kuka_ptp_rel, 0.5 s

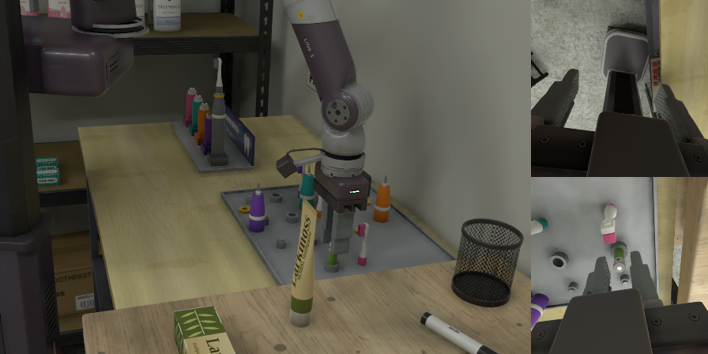R joints 116 54 35 62 0 28 -48, -138 -594 59, 0 -1 -100, -93 -37 0, 27. L joints -17 8 7 128 0 37 17, 333 103 327, 0 0 -100, 0 -100 0, 94. Torso joints 873. Base. Camera -1050 -503 549, 92 3 -39, 5 -100 5

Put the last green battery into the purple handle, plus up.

R: PTP_REL {A1 -0.06, A2 0.05, A3 -0.12, A4 -0.07, A5 -0.02, A6 0.29, A7 0.08}
R: GRIP(0.4)
